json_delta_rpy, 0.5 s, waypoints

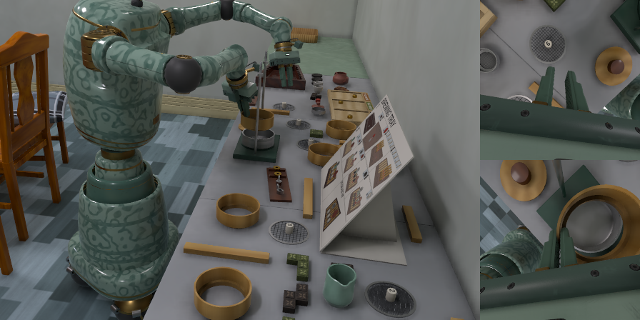R 485 -23 120, 17 34 -92, 89 -46 -1, 4. L 598 261 153, 22 -31 -92, -82 -57 0, 18. Base. Camera 701 -1390 618, -15 89 -44, 98 18 4

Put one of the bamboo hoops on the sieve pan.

{"right": {"position": {"x": 5.8, "y": 3.0, "z": -11.5}, "rotation": {"roll": 0.1, "pitch": 0.3, "yaw": -0.1}, "grip": 0.00}, "left": {"position": {"x": -0.3, "y": -0.2, "z": 0.2}, "rotation": {"roll": -0.1, "pitch": 0.0, "yaw": -0.1}}}
